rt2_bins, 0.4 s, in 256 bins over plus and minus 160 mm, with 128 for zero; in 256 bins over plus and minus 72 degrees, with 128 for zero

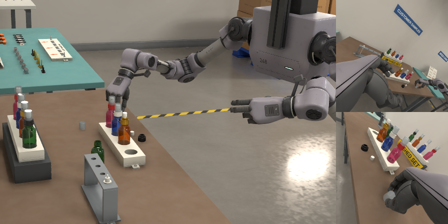R 504 -425 35, 0 0 -100, 94 34 0, 17, tips 15 30 124, 22 63 125, 5 62 125, -11 40 63, -27 38 58. L 501 203 251, -26 -90 -34, -96 28 0, 63, tips 15 -8 124, 24 -85 125, 5 -85 125, -11 -41 66, -27 -38 59. Base. Camera 1725 1181 787, -64 -69 -35, -75 66 5

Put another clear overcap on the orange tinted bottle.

0 128 128 190 128 128 128 248 127 127 129 127 127 128 128 127 127 128 128 126 128 128 127 128 128 128 128 128 128 88 128 128 128 128 128 128 128 128 128 128 128 128 128 128 128 128 128 128
